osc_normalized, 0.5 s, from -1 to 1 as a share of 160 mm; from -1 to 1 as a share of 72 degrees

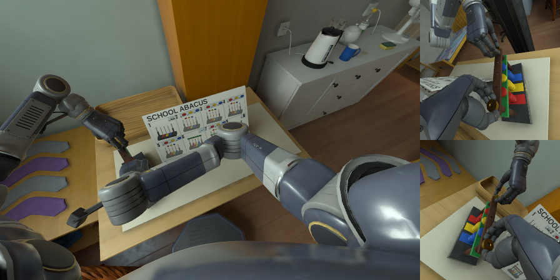R 294 181 190, 0 0 -100, 94 34 0, 19, tips 15 30 124, 25 63 125, 6 65 125, -10 41 56, -22 41 51. L 460 270 190, 0 0 -100, 56 83 0, 20, tips 16 -28 124, 24 -63 125, 5 -63 125, -10 -41 57, -21 -41 52. Base. Head -11 57. Camera 102 -10 689, 53 -11 -84, -20 -98 0

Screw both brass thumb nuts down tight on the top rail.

[0.004, -0.001, 0.009, 0.001, 0.001, 0.236, 0.46, -0.014, -0.149, 0.044, 0.015, 0.095, 0.025, 0.001, 0.081, 0.027, 0.000, -0.011, 0.002, 0.000, 0.000, 0.000, 0.000, 0.002, 0.012, -0.001, 0.003, 0.237, 0.47, 0.005, 0.124, 0.033, 0.016, -0.073, 0.018, -0.002, -0.075, 0.022, 0.000, 0.000, 0.000, 0.000, 0.000, 0.000, 0.000, 0.000, 0.000, 0.000, 0.000]
